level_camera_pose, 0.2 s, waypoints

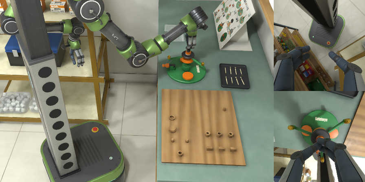R 267 1103 1493, 0 100 0, 20 0 -98, 0, tips 0 -3 143, 12 2 145, -12 3 145. L -360 1292 1591, 10 92 -39, -63 36 69, 49, tips 0 34 146, 12 -32 146, -12 -33 147. Base. Camera 2118, -1 69 72, 100 1 0
R567776623500600500520500402000t500500500i500500500m500500500 L410823648510592461437536569049t500500500i500500500m500500500 B500500500

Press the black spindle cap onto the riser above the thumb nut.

R567778623t500515491i500486492m500488493 L410823648510592461437536569050m500499500
